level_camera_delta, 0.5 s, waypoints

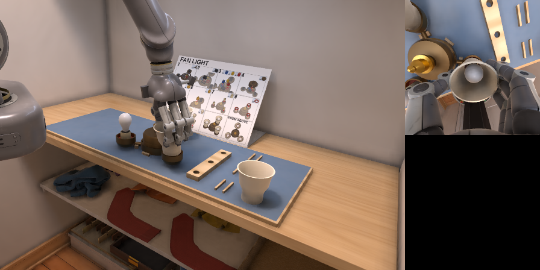R -76 328 807, 13 99 3, 56 -5 -83, 69, tips 0 -45 175, 30 36 178, 0 47 178, -30 36 178. Base. Camera 440, 2 38 93, 100 -6 0

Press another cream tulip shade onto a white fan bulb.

R507504505493500511485t500529493i500486497m500475496r500487497 B500500500
